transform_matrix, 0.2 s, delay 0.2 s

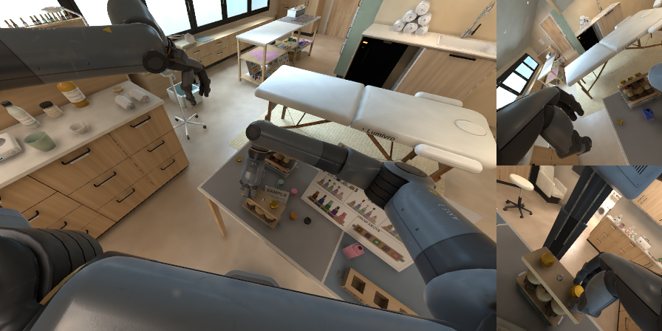R 427 44 1026, 0 0 -100, -97 25 0, 22, tips 17 26 124, 25 65 125, 6 65 126, -13 40 66. L 580 252 1293, 0 0 -100, -97 24 0, 41, tips 17 -18 123, 26 -75 124, 6 -75 124, -13 -40 67. Base. Camera 124 13 1575, 60 10 -79, 17 -99 0
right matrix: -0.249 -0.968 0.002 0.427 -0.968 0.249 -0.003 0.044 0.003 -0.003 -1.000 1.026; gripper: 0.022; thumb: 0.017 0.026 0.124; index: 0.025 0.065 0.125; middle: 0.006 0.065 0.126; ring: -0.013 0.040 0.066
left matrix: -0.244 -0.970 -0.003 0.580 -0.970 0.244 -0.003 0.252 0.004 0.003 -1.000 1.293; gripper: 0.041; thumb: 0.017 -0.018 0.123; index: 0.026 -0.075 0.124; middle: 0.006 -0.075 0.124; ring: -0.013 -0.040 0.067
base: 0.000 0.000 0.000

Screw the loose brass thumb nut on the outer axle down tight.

right matrix: -0.444 -0.896 0.001 0.427 -0.896 0.444 -0.004 0.043 0.003 -0.003 -1.000 1.026; gripper: 0.006; thumb: 0.018 0.040 0.120; index: 0.025 0.060 0.123; middle: 0.006 0.059 0.122; ring: -0.013 0.040 0.063
left matrix: -0.244 -0.970 -0.003 0.580 -0.970 0.244 -0.003 0.252 0.003 0.003 -1.000 1.293; index: 0.026 -0.076 0.124; middle: 0.006 -0.076 0.124; ring: -0.013 -0.040 0.066
